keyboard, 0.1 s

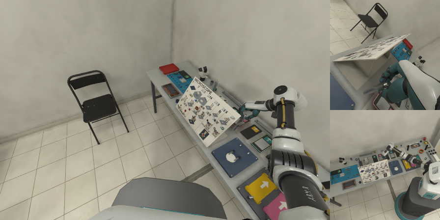R 470 568 436, 0 100 1, -69 -1 72, 12, tips 15 32 124, 24 58 126, 6 60 125, -10 43 56, -22 42 51. Base. Camera 783, 0 76 65, 100 0 0

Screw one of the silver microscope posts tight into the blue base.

> x12 B -10 -9 0.5
